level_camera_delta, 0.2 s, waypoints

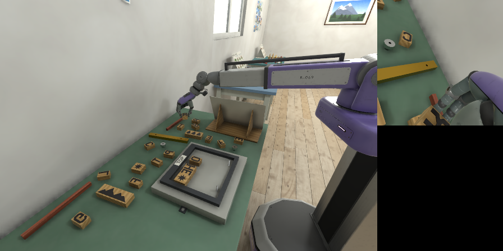R -26 441 938, -1 100 1, -98 -1 -19, 26, tips 16 27 122, 23 70 122, 5 65 124, -8 29 64, -17 31 56. Base. Camera 536, 0 48 88, 100 1 0

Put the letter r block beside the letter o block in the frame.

R509500433499477500485t498517495i500499500m500482492r500500499l500500500 B500500500
